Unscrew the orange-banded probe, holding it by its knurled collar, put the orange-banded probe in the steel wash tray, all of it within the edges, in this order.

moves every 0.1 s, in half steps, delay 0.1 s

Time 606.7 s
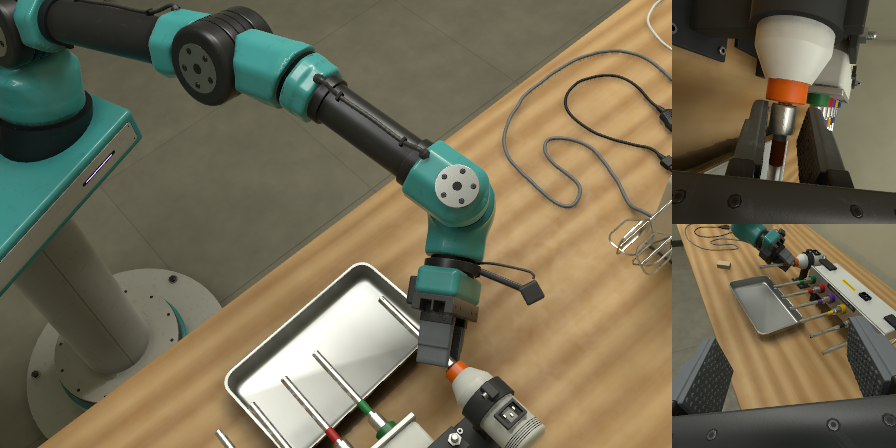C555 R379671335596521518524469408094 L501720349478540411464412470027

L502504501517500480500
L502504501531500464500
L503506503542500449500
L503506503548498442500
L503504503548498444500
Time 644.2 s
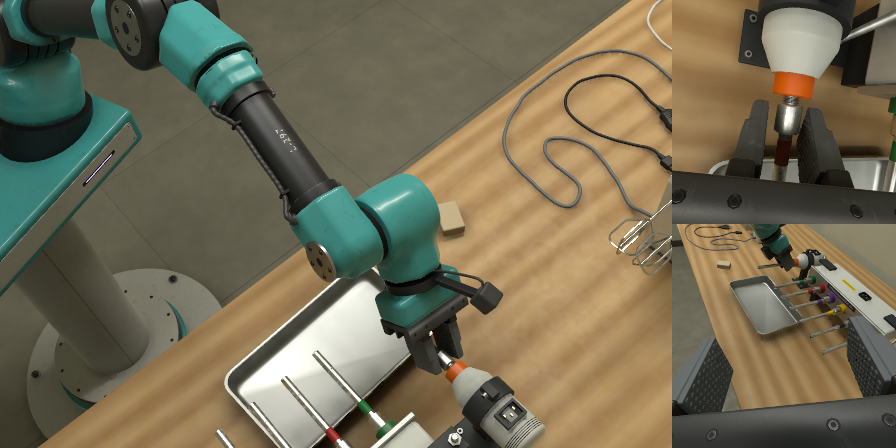C555 R379671335596521518524469408094 L503722351524583449424483437027

L505502504531500464500
L504500501529500463500
L504500501529498463500
L503500503532498460500
L505500504535500459500
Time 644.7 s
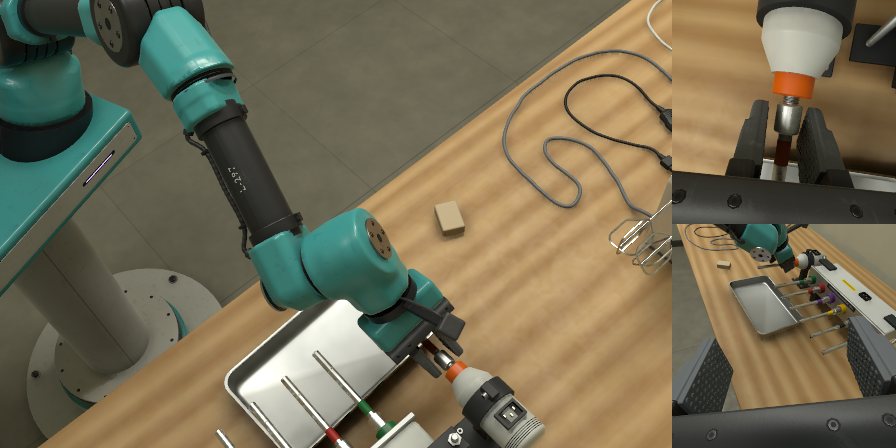C555 R379671335596521518524469408094 L504722352552581473426527438027

L505498504538502456500
L508496502538500454500
L506496502536500453496
L502498501526500466500
L502498501514500482476
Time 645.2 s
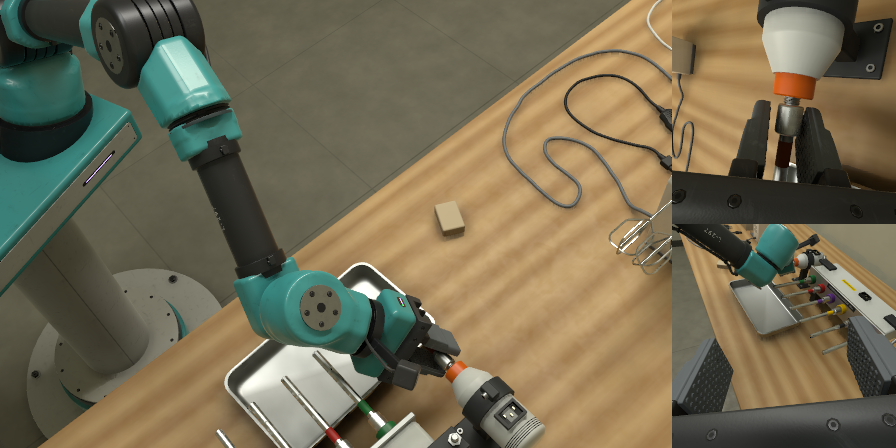C555 R379671335596521518524469408094 L505721352581558497447572456023

L502498501507500492500
hold
hold
L502500501499500502500
L502500501492500510500
L500502500482500522500
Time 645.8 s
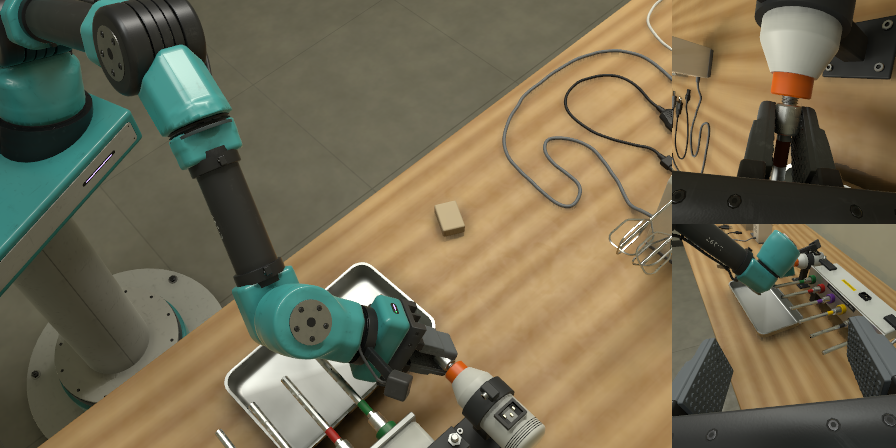C555 R379671335596521518524469408094 L505721352584554499450576459017

L498502499469500536500
L498504499462500546500
L497502497459500548500
L497502497462498544500
L496502499466498539500
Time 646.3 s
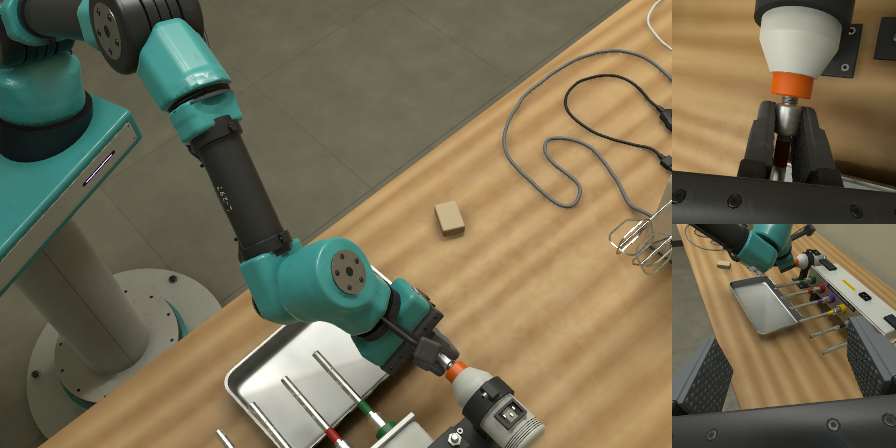C555 R379671335596521518524469408094 L504722352561576481430542442017

L498500499467498536500
L498500499470498534500
L498500499470498534500
L497500497470498534500
L497498497469498538500
